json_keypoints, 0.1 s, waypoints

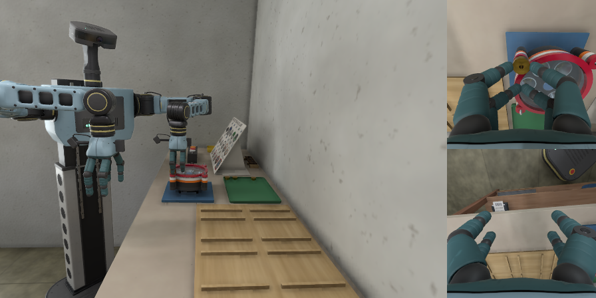R 501 -163 162, 2 0 -100, -66 75 -1, 87, tips 19 -52 131, 19 52 131, -19 52 131, -19 -52 131. L 437 139 125, 0 0 -100, -72 70 0, 21, tips 19 18 131, 19 -19 131, -19 -7 127, -19 7 127. Base. Camera 1146 -446 422, -62 75 -23, 76 65 5
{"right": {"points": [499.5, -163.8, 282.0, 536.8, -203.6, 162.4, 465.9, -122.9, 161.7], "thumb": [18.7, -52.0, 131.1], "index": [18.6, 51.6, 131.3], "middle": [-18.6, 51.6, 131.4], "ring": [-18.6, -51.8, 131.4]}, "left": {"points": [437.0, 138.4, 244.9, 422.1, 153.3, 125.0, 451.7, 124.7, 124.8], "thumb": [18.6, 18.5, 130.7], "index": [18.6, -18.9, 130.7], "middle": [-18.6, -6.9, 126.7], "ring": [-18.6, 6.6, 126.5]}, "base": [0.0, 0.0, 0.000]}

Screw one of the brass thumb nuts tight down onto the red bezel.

{"right": {"points": [500.2, -163.4, 282.2, 536.0, -203.4, 162.3, 465.7, -122.6, 162.2], "thumb": [18.7, -52.0, 131.4], "index": [18.6, 51.8, 131.3], "middle": [-18.6, 51.9, 131.4], "ring": [-18.6, -51.9, 131.6]}, "left": {"points": [437.3, 137.8, 244.7, 419.3, 157.2, 124.8, 455.3, 120.0, 124.6], "thumb": [18.6, 24.9, 130.8], "index": [18.6, -26.1, 130.7], "middle": [-18.6, -16.0, 128.2], "ring": [-18.6, 15.7, 128.0]}, "base": [-0.1, 0.2, -0.001]}
